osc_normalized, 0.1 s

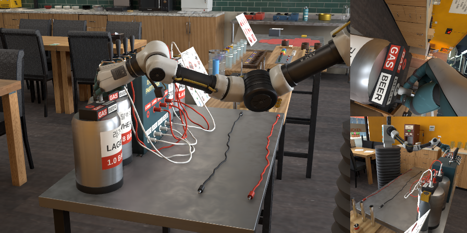R 592 -660 289, 15 -80 -58, 98 20 -1, 3, tips 14 35 124, 18 60 126, 7 45 63, -11 43 56, -22 42 51. Base. Camera 983 619 630, -43 -85 -30, -89 45 0

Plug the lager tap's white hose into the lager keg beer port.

[0.003, -0.002, 0.007, -0.014, 0.016, -0.011, 1.00, 0.000, 0.000, 0.000, 0.000, 0.000, 0.000, 0.000, 0.000, 0.000, 0.000, 0.000, 0.000, 0.000, 0.000, 0.000, 0.000, 0.000, 0.000]
